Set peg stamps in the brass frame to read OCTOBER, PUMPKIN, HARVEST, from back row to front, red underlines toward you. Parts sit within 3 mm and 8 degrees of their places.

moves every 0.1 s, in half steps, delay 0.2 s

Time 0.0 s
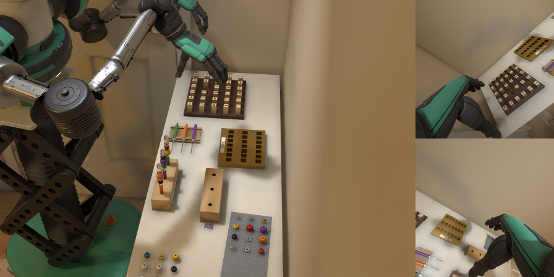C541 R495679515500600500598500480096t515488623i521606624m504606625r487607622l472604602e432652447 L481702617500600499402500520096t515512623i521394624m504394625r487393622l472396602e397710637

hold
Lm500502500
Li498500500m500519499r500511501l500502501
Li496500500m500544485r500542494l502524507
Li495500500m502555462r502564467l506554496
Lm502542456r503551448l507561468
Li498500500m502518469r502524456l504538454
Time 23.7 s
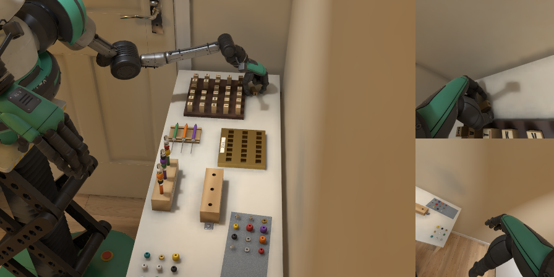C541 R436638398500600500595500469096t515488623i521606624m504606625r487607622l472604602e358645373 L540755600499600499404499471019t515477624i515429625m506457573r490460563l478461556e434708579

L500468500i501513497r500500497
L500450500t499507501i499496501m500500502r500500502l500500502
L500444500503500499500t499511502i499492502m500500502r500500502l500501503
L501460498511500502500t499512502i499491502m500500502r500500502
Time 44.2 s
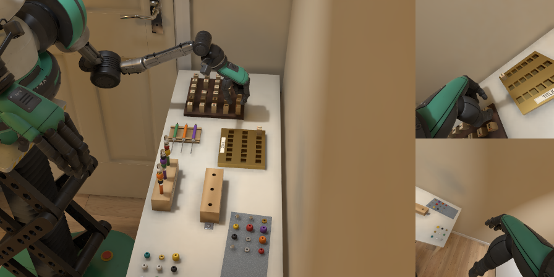C541 R436638398500600500595500469096t515488623i521606624m504606625r487607622l472604602e358645373 L517736567501600500400501509012t515472625i515433626m506457573r490460566l478461559e414717580

L421504585
L427512579
L438518568
L458524547
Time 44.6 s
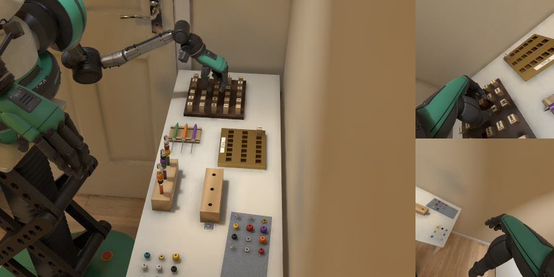C541 R436638398500600500595500469096t515488623i521606624m504606625r487607622l472604602e358645373 L501737584501600500400501509012t515472625i515433626m506457574r490460566l478461559e398716585

L478524524
L492516509
hold
hold
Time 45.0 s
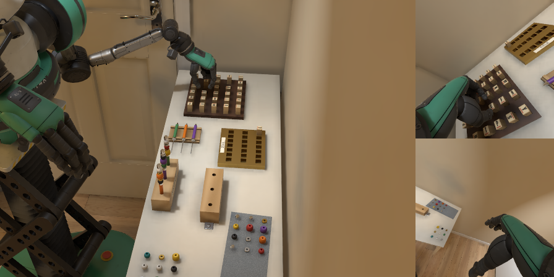C541 R436638398500600500595500469096t515488623i521606624m504606625r487607622l472604602e358645373 L495742591500600500400500509012t515472625i515433626m506457574r490460566l478461559e391716585

hold
L500508500
L500516500
L500520500
L500520500
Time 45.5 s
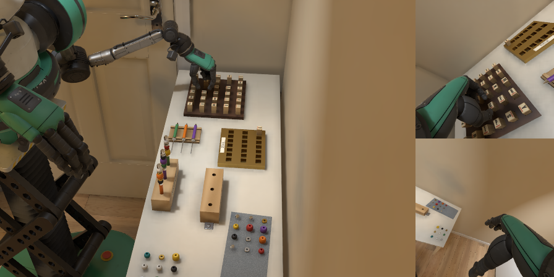C541 R436638398500600500595500469096t515488623i521606624m504606625r487607622l472604602e358645373 L495743591500600500400500509012t515472625i515433626m506457574r490460566l478461559e391716585

L500518500
L500512500
L500508500
hold
